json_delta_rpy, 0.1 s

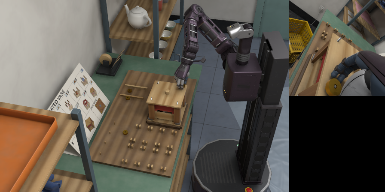R 350 30 189, 1 -1 -100, 53 85 0, 33, tips 12 17 105, 20 62 106, 5 62 105, -8 33 55, -18 33 49. Base. Camera 491 1536 1468, 3 -74 -67, -100 -1 -4

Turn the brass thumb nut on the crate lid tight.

{"arm": {"position": {"x": 0.3, "y": 0.1, "z": 0.0}, "rotation": {"roll": -0.2, "pitch": 0.1, "yaw": 11.0}}}
